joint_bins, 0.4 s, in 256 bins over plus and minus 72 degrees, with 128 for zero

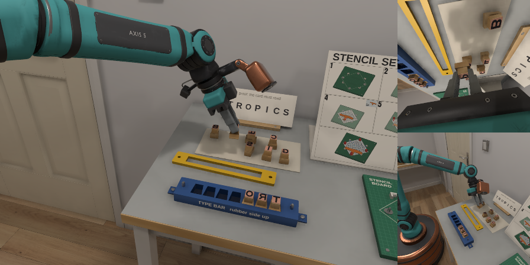R joints -29 1 108 -30 57 70, 678 239 100, 44 -23 -87, 46 89 0, 21. Camera 369 -418 542, 25 80 -54, 96 -29 2

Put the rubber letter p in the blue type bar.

140 117 139 129 124 121 2
